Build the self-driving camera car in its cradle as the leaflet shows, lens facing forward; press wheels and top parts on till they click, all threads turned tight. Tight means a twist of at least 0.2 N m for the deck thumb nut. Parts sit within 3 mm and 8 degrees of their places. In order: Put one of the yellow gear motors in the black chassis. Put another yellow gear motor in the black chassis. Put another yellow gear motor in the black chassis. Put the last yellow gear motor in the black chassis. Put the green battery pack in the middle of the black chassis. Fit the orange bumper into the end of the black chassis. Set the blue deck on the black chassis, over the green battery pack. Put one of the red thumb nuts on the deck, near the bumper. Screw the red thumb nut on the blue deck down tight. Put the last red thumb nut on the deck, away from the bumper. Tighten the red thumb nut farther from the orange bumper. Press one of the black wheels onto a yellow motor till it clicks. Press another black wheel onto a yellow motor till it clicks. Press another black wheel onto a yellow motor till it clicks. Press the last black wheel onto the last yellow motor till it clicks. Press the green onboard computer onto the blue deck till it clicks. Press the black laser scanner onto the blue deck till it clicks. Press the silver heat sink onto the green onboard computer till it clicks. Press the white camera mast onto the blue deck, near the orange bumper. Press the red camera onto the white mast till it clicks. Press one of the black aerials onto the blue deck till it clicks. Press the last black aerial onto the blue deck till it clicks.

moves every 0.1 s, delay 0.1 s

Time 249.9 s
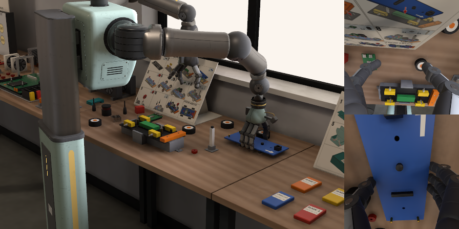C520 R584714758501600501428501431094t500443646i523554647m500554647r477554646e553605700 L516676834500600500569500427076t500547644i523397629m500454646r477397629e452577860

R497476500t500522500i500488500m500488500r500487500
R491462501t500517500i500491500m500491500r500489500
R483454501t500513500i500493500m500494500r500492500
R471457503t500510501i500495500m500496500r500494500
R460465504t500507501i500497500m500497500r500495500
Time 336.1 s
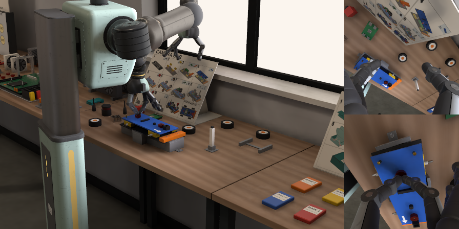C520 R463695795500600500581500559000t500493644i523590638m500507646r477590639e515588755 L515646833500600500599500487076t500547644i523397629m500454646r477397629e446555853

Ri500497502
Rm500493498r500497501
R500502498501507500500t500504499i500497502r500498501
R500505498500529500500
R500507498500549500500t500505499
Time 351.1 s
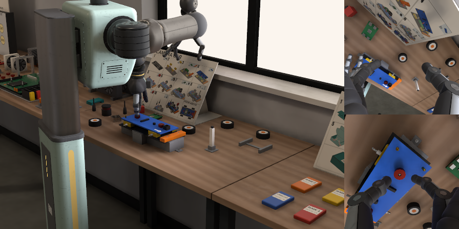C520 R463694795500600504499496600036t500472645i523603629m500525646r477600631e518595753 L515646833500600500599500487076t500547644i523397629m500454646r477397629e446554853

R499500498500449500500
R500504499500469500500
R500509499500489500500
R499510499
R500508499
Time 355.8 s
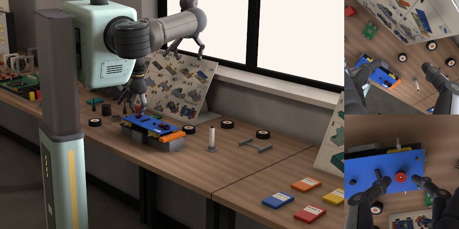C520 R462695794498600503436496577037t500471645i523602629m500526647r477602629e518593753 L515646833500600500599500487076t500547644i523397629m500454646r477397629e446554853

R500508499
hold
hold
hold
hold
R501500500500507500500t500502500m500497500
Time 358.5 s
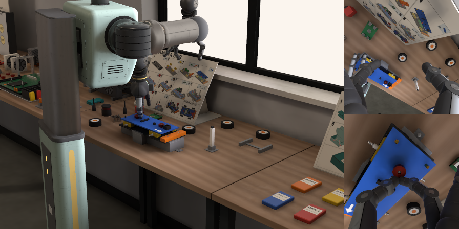C520 R466697794502600503506497600000t500486644i523599632m500502642r477599632e519600753 L516646832500600500599500487076t500547644i523397629m500454646r477397629e446554853

R494501500501501501500t500486501m500528505
R495500501t500486500m500534505
R498500500t500492500m500522502r500504497
Rm500503500r500504496
R501498498t500500499m500494500r500503497
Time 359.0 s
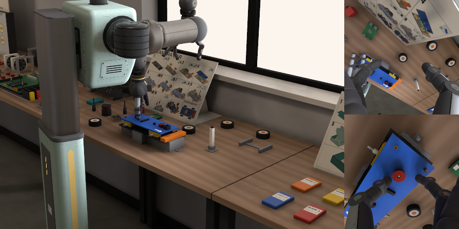C520 R464697795501600504507496600045t500472645i523603629m500534647r477601631e519601753 L515646833500600500599500487076t500547644i523397629m500454646r477397629e446554853

R498496498t500501500m500492500
R494493499500499501500
R494490500
R497489499500496500500
R499493498500479500500
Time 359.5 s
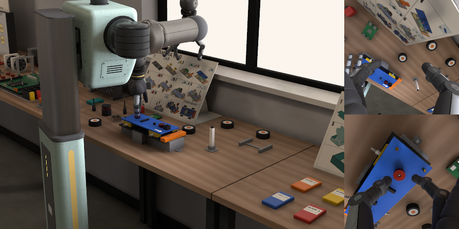C520 R463694795500600504505496600036t500473645i523603629m500526647r477602629e519600753 L515646833500600500599500487076t500547644i523397629m500454646r477397629e446554853

R500497499500461500500e501485500
R500499499500453500500
R500500498500455500500
R499504498500471500500
R499509499
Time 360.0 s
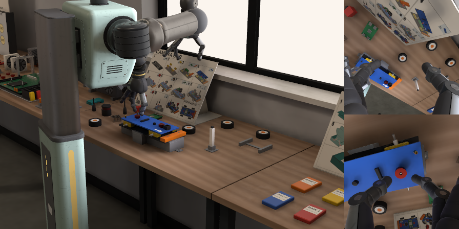C520 R463694795498600503439496579036t500473645i523603629m500526647r477602629e519593753 L515646833500600500599500487076t500547644i523397629m500454646r477397629e446554853

R500510499
R500507499
R500504499
hold
hold
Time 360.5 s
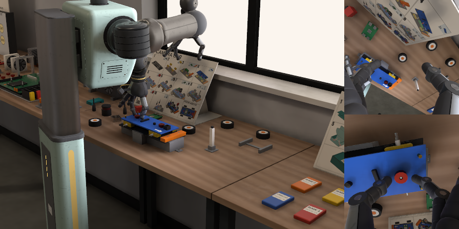C520 R463698795498600503437497577036t500473645i523603629m500526647r477602629e518595754 L515646833500600500599500487076t500547644i523397629m500454646r477397629e446554853

hold
R498499497500503500500t500504500m500495500
R497499496500506500500t500506500m500494500
R497499497501505500500m500494500
R499499498501503500500t500506500m500494500
R499499498500501500500t500506500m500494500
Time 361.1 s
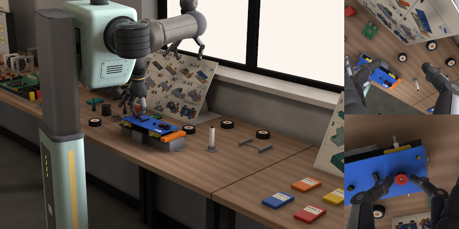C520 R462698794498600503441496581026t500477645i523603629m500521647r477602629e518596754 L515646833500600500599500487076t500547644i523397629m500454646r477397629e446554853

R499499499500499500500t500501500m500494500
R499499499500499500500t500512495i500498501m500481492r500498502
R500500499500500500500t500525488i500496504m500464479r500494505
Rt500534481i500494505m500454467
R500499499500502500500i500494505r500494505
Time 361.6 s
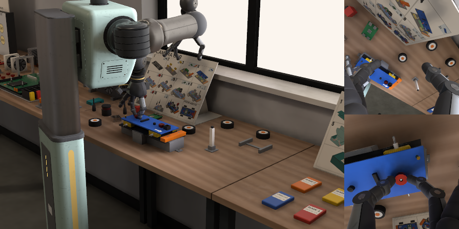C520 R462698794498600503442496581019t500480645i523600631m500516647r477601631e518596754 L515646833500600500599500487076t500547644i523397629m500454646r477397629e446554853

R500499499500511500500t500533482i500494505m500455468r500494505
R503499500500522499500i500494505m500457470r500493505
R504499501500527499500t500529484i500493505r500493505
R504499501501528499500t500527485i500495503r500493504e502503498
R507502500500528499500t500523487i500497502r500493504
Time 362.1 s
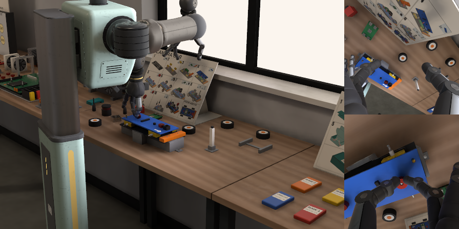C520 R460697794498600503465496593002t500490641i523592638m500509644r477591639e518599754 L515646832500600500599500487076t500547644i523397629m500454646r477397629e446554853

R508502499500526499500i500497502
R508502498500518499500i500496502r500494503
hold
hold
R505501498i500498501r500497501
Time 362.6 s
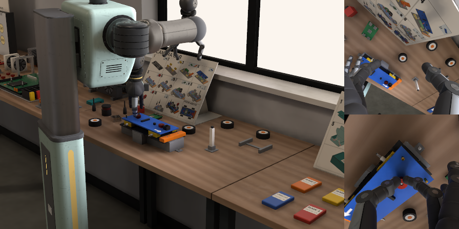C520 R460697795498600504498496600002t500490641i523585642m500510644r477582643e518601753 L515646833500600500599500487076t500547644i523397629m500454646r477397629e447554853

R503501498500502499500t500515493i500503498m500472482r500504498
R503500498t500497500i500512492m500495496r500514492
R505500498500500499500t500482504i500516488m500517503r500518489
R505500498500500499500t500479504m500521503r500515490
R506499498t500481504i500509493m500523504r500511491
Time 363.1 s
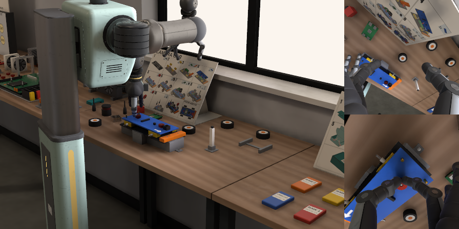C520 R459697795498600504499496600002t500488641i523594636m500508643r477592638e518601753 L515646833500600500599500487076t500547644i523397629m500454646r477397629e447554853

R503497498500501499500i500504497m500511502r500506495
R503495498t500497501i500502498m500502501
R501491498499500499500m500498500
R500489498500497499500
R500492498500485500500t500501500i500501500
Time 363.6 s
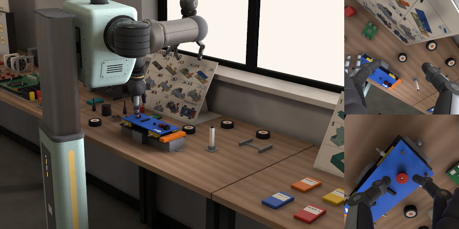C520 R462695794500600504500496600039t500471645i523602629m500527647r477602630e519599753 L515646833500600500599500487076t500547644i523397629m500454646r477397629e446554853

R500497498500473500500
R500499499500468500500
R499500499500469500500
R499505499500480500500e499496501
R499510499e499501502
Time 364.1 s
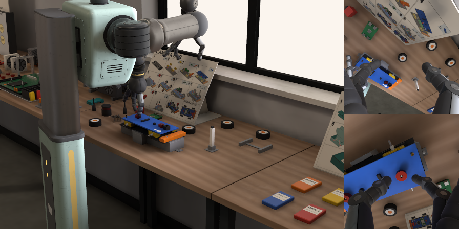C520 R462693794498600503455496589037t500472645i523603629m500526647r477603629e519596753 L515646833500600500599500487076t500547644i523397629m500454646r477397629e446554853

R500509499
R500507499
R500504498
hold
hold
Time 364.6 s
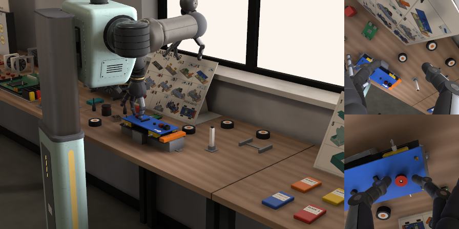C520 R462697794498600503450496587037t500472645i523603629m500526647r477603629e518597753 L515646833500600500599500487076t500547644i523397629m500454646r477397629e446554853

R499499499
R500499499500502500500t500503500m500498500
R501500500500514500500t500506500m500495500
R502500501500525500500m500495500
R501500500500519500500t500506500m500495500
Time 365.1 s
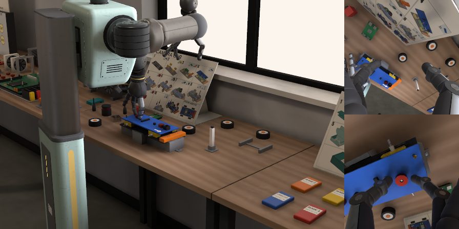C520 R463698794498600503463496593031t500475645i523603629m500524647r477603629e519598753 L515646833500600500599500487076t500547644i523397629m500454646r477397629e446554853

Rt500506500m500495500
R500499499t500506500m500495500
Rt500501500m500495500
Rt500507497m500490496
R499499500501501500500t500520491i500497503m500472486r500497502
Rt500531483i500494505m500458473r500494505
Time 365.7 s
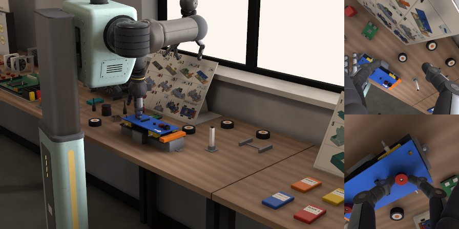C520 R463698795499600503474496596021t500479646i523603629m500518647r477603629e519599753 L515646833500600500599500487076t500547644i523397629m500454646r477397629e446554853

R499499499500501500500t500534481i500493506m500456470r500494505
R499499499500511500500i500494505m500456470r500494505
R499498499500523500500i500494505r500494505
R498498499500529500500i500493505r500493505
R498498499500528500500r500494504
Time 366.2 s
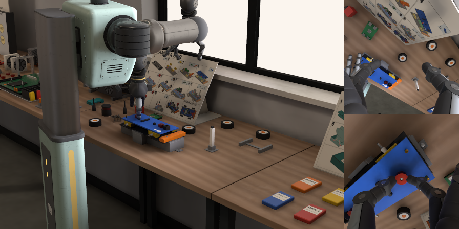C520 R463698795500600504492496600017t500482644i523595636m500516646r477594636e519601753 L515646833500600500599500487076t500547644i523397629m500454646r477397629e446554853

R499498499500518500500
Ri500496502r500496502
Rt500531483i500496502r500496502
Ri500496502r500495502
Rt500524488i500497502m500465480
R500499499500501500500t500509497i500501500m500487495r500501500
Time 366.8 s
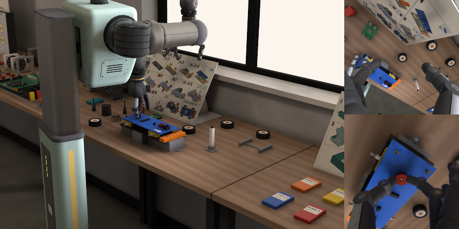C520 R463698795500600504518496598016t500482644i523585642m500516646r477584642e519604753 L515646833500600500599500487076t500547644i523397629m500454646r477397629e446554853

R500498499500502500500t500499500i500502499m500500501r500504499
Rm500501500e501496500
R499499499501500500500
R499499499t500500499m500500499r500501499
R499497499500501500500t500498499m500502499r500502498
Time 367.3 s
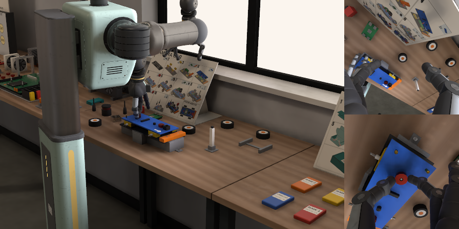C520 R463697795500600504519496598021t500480644i523587641m500518646r477587641e519603753 L515646833500600500599500487076t500547644i523397629m500454646r477397629e446555853

R500491499t500493500i500505496m500508500r500504497
R500484499t500492500i500510493r500511492e500483502
R500480498t500494501i500512492r500514490e499475501 Le503500500
R499480498t500497501i500510493r500510493e499478500
R499488498i500506495r500506495e501489499
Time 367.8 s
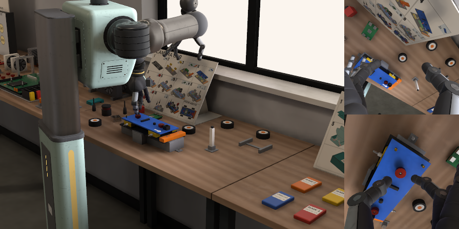C520 R463690795501600504520496598035t500472644i523598633m500525646r477594637e519596753 L515646833500600500599500487076t500547644i523397629m500454646r477397629e446554853

Rr500504497e501498499
R500499499i500502498r500506495
hold
Ri500501499
Ri500503498
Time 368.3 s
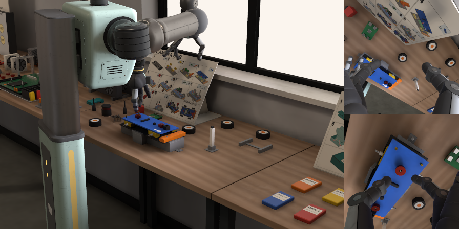C520 R463688795500600504520496598037t500472645i523600631m500526646r477602630e519593753 L515646833500600500599500487076t500547644i523397629m500454646r477397629e446555853

R503495495500498500500t500497500m500504501 L503505494501502499500
R511488490500496500500t500493500i500501499m500508501e507480492 L510515487503505497500
R522486483500493499500t500490500m500510500e518473483 L518526479504507495500
R532490475500490500500t500488500m500511500e526481474 L523533473505509493500
R539495470499487500500t500488500m500512500 L525537470506511493500
